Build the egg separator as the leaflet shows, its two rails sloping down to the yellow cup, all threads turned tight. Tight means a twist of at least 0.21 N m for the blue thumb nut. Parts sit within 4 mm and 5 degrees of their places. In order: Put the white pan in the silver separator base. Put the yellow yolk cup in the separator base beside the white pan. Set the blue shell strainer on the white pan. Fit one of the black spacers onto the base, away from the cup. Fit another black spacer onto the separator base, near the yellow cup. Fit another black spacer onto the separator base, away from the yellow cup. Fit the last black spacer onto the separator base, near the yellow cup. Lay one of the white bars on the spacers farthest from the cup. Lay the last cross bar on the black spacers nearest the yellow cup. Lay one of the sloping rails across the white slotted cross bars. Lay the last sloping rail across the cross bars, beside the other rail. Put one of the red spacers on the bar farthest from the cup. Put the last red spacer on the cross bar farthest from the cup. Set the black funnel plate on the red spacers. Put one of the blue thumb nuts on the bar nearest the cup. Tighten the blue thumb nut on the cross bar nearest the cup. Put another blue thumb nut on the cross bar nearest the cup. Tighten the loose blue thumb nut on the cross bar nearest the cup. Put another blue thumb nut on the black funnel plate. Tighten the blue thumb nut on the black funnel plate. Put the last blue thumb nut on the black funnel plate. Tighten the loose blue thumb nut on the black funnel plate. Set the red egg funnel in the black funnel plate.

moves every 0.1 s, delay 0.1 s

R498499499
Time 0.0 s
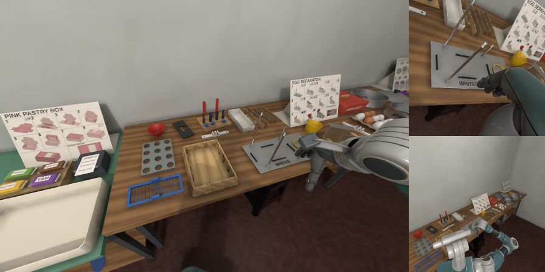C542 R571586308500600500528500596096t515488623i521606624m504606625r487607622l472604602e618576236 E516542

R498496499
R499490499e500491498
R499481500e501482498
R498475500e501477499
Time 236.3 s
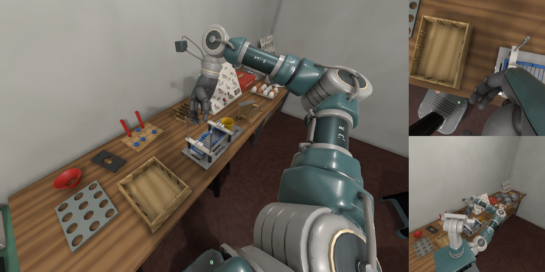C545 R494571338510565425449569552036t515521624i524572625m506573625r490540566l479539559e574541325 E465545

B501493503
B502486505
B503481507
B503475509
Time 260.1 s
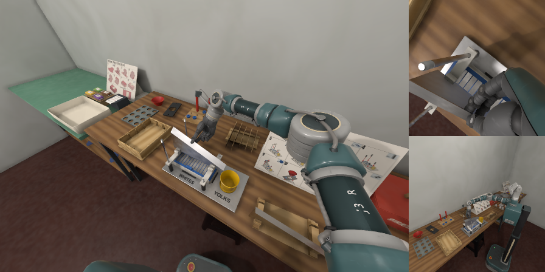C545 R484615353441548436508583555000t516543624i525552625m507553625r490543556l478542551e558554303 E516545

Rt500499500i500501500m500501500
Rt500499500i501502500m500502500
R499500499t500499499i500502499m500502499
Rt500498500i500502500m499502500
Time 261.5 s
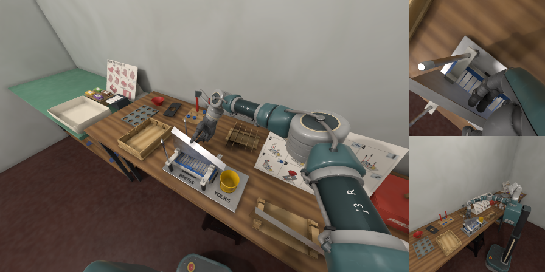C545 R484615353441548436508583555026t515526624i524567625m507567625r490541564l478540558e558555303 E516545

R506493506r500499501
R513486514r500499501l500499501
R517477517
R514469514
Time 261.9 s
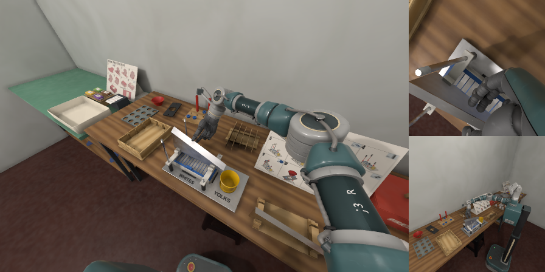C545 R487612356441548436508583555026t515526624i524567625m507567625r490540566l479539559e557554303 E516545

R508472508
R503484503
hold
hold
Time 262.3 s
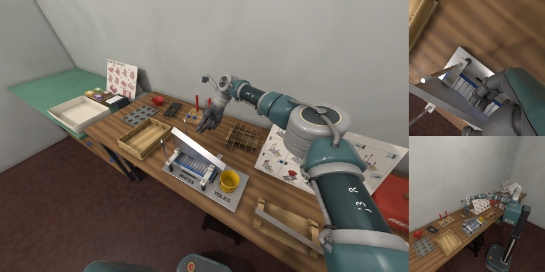C545 R491603361441548436508583555026t515526624i524567625m507567625r490540566l478539560e555550303 E516545

hold
R517497492497507502500t500495500i500506500m500505500
R535494485494514503500
R548492482493519504500
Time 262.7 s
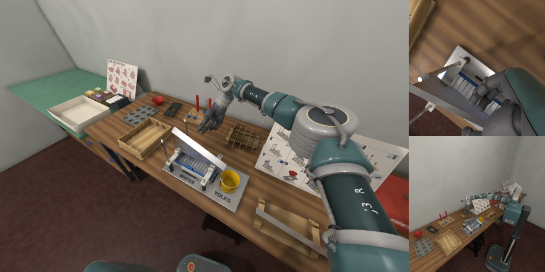C546 R496602359436546438510585552032t515523624i524570625m507570625r490540566l478539560e559550302 E516545

R547492481492519504500e555493474
R545492481492518504500
R543492481492518503500
R543493482492518503500
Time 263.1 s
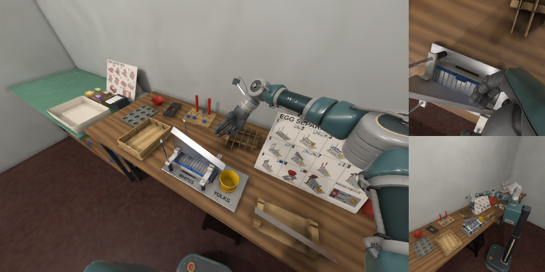C545 R513598353420536453517590539036t515521624i524573625m507572625r490540566l478539560e581547292 E516545

R544493481492517503500
R544492481492517504500
R543492481492518504500e532496466
R543492481492518504500
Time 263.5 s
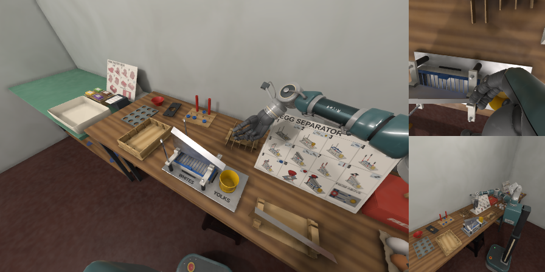C545 R531595347408527471521595524037t515521624i524573625m507572625r490540566l478539560e598547279 E516545

R542492481492517503500
R543492481492517503500
R542492481492518504500
R542492481492518504500
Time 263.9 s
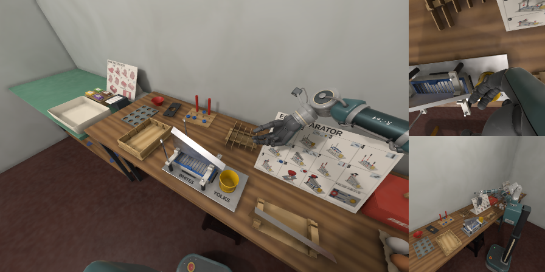C545 R548592341403521492520598508037t515521624i524573625m507572625r490540566l478539560e610546263 E516545

R542492481492517504500
R542491481492517503500e513498465
R542492481492517503500
R541491481492518503500
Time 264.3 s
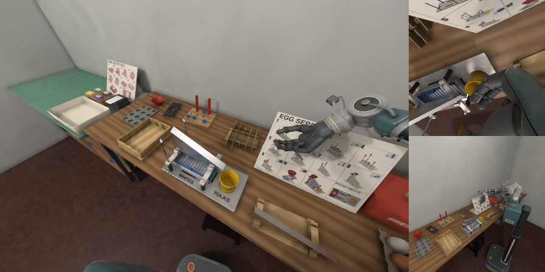C545 R566588334403516515515598492037t515521624i524573625m507572625r490540566l478539560e617546248 E516545

R541491481492518504500
R541491480492518504500
R541491481492518504500
R541491481492518503500
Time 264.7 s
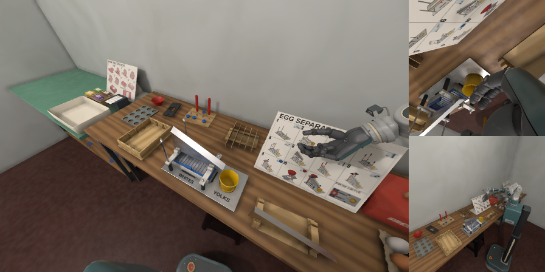C545 R583585328409515538506597478037t515521624i524573625m507572625r490540566l478539560e620547233 E516545

R540491481493517503500e502501473
R539491481493517503500
R539490481492518504500
R540491481492518504500
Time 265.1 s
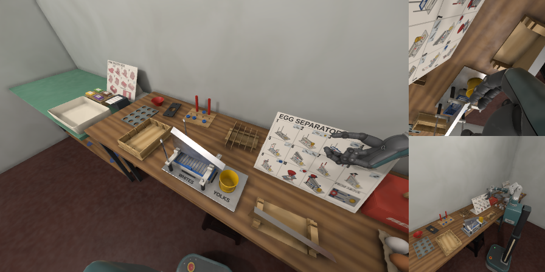C545 R600582322420516558495595468037t515521624i524573625m507572625r490540566l478539560e621548222 E516545

R540491482492518504500
R540491482492518503500
R539490482492518503500
R539490482492517503500
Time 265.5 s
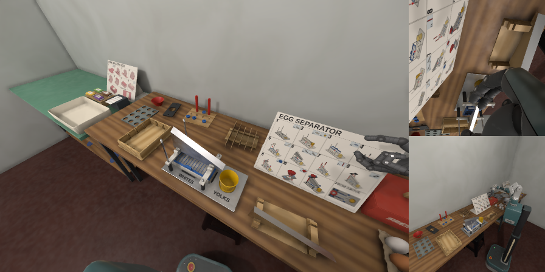C545 R618578315436520574481590460037t515521624i524573625m507572625r490540566l478539560e621551214 E516545

R539490482492518504500
R539490482492518504500
R536491483493517503500
R522494489496511502500
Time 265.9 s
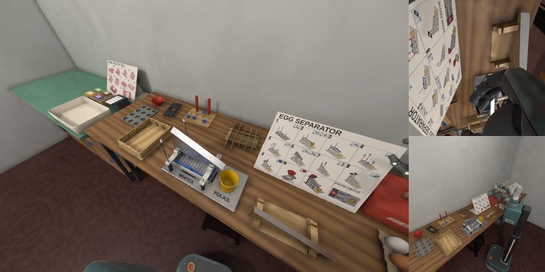C545 R636575309455526585466583457037t515521624i524573625m507572625r490540566l478539560e621552210 E516545

R507497496
hold
R498499500
hold
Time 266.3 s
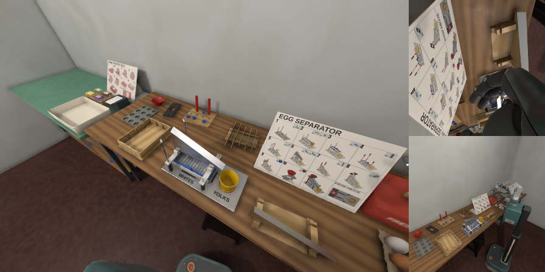C545 R640574307461527588462582457037t515521624i524573625m507572625r490540566l478539560e621552210 E516545

B499502499
B496508496
B491518492
B486529488
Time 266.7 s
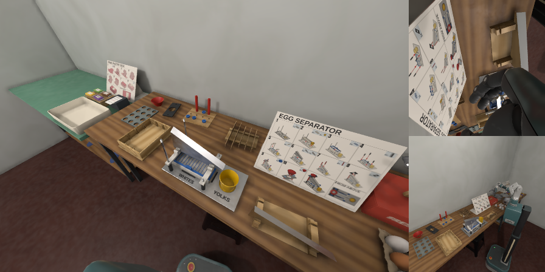C545 R640574307460527588462582457037t515521624i524573625m507572625r490540566l478539560e620552210 E516545

R494497498500500499500 B481539485
B478546481
R498499499 B475553478
B473558475
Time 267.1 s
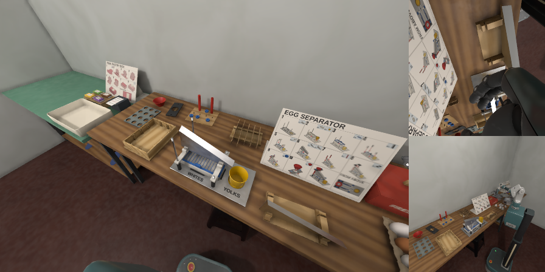C545 R639574307461528588463582457037t515521624i524573625m507572625r490540566l478539560e623552211 E516545

B470563474
B469565473
B469567472
B470566472
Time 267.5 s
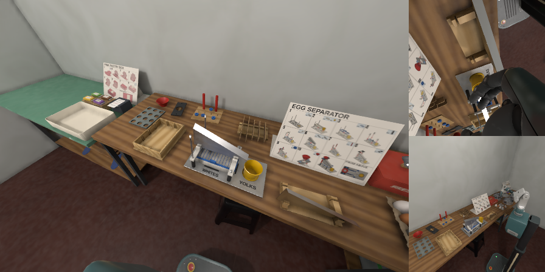C545 R640574307461528588463582457037t515521624i524573625m507572625r490540566l478539560e624552212 E516545

B471563473
B472559476
B474554478
B477547480
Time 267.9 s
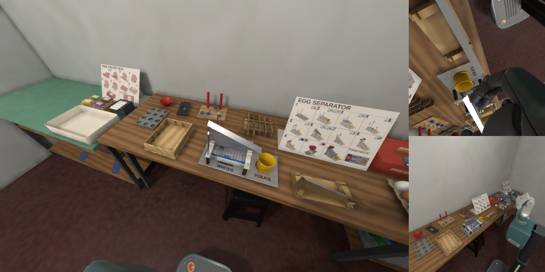C545 R640574308461528588463582457037t515521624i524573625m507572625r490540566l478539560e624552211 E516545

B481539483
B485531487
B490521491
B495511495
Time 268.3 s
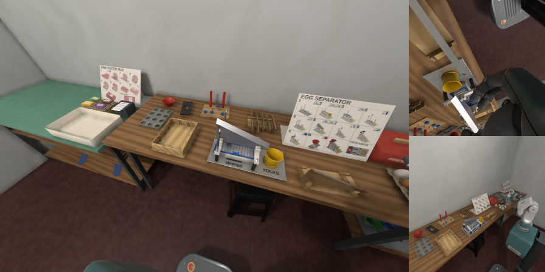C545 R641574307461528588463582457037t515521624i524573625m507572625r490540566l478539560e623552211 E516545

hold
hold
hold
hold
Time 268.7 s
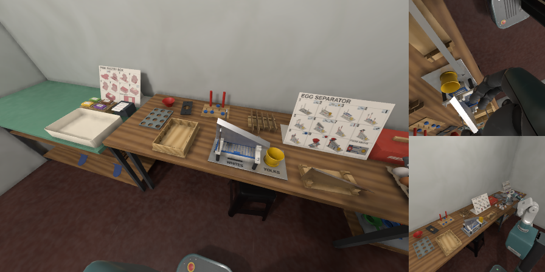C545 R640574307461528588462582457037t515521624i524573625m507572625r490540566l478539560e620552210 E516545

hold
hold
hold
hold
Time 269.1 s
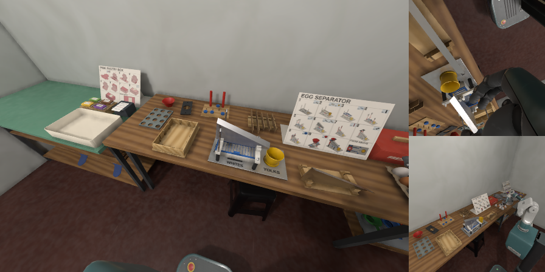C545 R640574307461528588463582457037t515521624i524573625m507572625r490540566l478539560e621552210 E516545

E497500
R498499499 E480500
E450500
E414500
E384500
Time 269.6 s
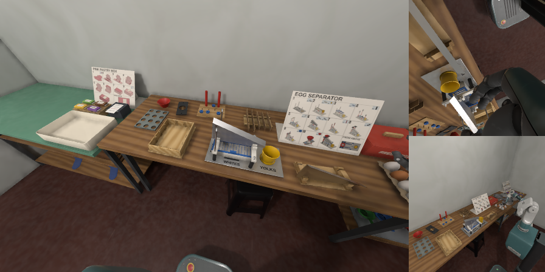C545 R635574316455528585465582455037t515521624i524573625m507572625r490540566l478539560e622552217 E512545

E365500
E363500
E377500
E407500
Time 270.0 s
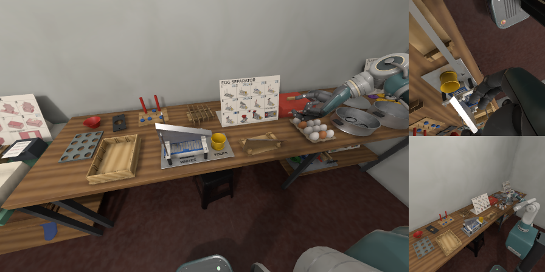C545 R577574371420528553491582444037t515521624i524573625m507572625r490540566l478539560e613552278 E484545

E444500
hold
hold
hold
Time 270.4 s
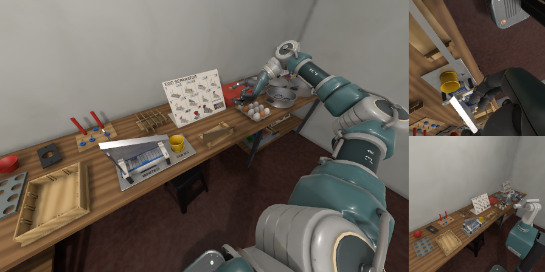C545 R529574389407528526509582444037t515521624i524573625m507572625r490540566l478539560e592552312 E466545

hold
hold
hold
R499521498
R498542499
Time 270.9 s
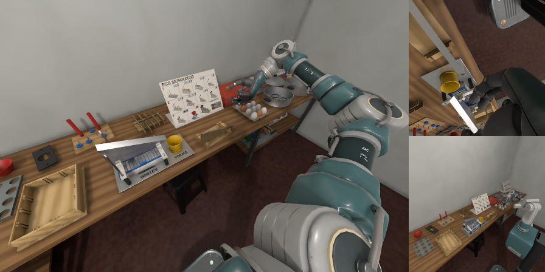C545 R527574389407528525510582444037t515521624i524573625m507572625r490540566l478539560e591552313 E465545

R499556499
R499555500
R498555499
R497554499
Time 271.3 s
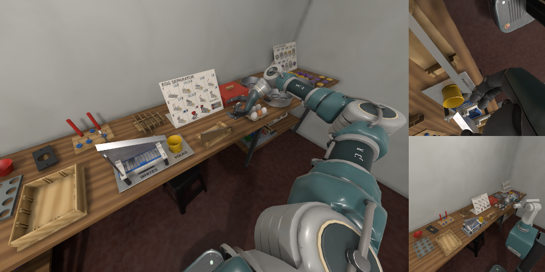C546 R526596390407527524510582444037t515521624i524573625m507572625r490540566l478539560e592554312 E465545

R498553499501500499500
R499551499
R498544499
R499537499e489504512
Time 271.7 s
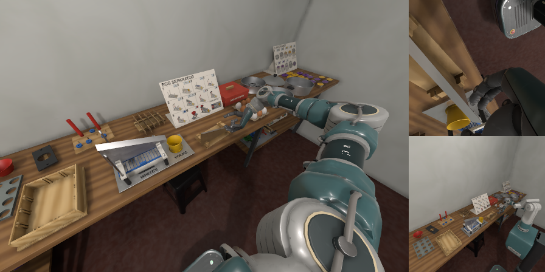C546 R526618390407528524510582444037t515521624i524573625m507572625r490540566l478539560e589557315 E465545

R498529499e489502510
R499523499
R499513498
R500505498
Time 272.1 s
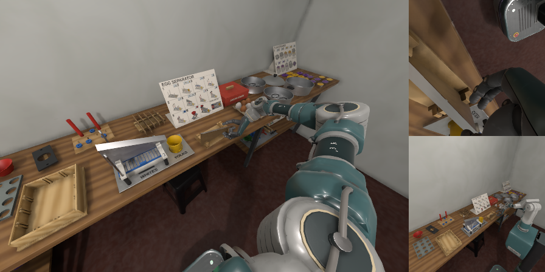C546 R525630390407528524510582444037t515521624i524573625m507572625r490540566l478539560e586558318 E465545

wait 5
R499498498
hold
hold
hold
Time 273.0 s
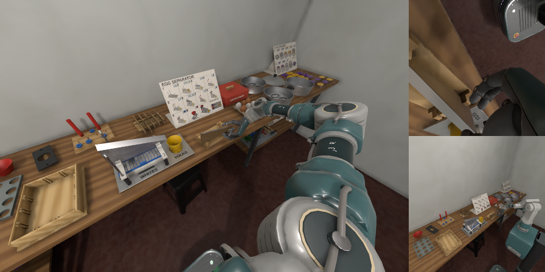C546 R525630390407528524510582444037t515521624i524573625m507572625r490540566l478539560e585558319 E465545

R494504503500501500500
R488508508
R483508508
R484505505
R486503502
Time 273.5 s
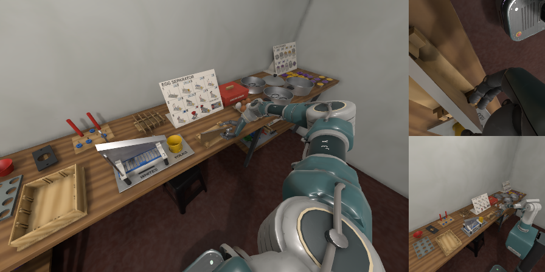C546 R521633392407528525510582444037t515521624i524573625m507572625r490540566l478539560e581559322 E465545

R488503501500501500500
R492501500
R496500499
hold
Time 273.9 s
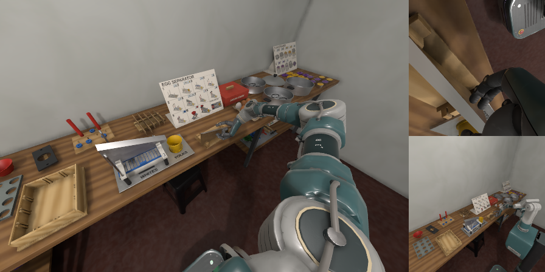C546 R516634394407528525509582444037t515521624i524573625m507572625r490540566l478539560e578560324 E465545

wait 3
Rt500504500i500496500m500496500
hold
Rt500504500i500496500m500496500
Rt500503500i500496500m500496500
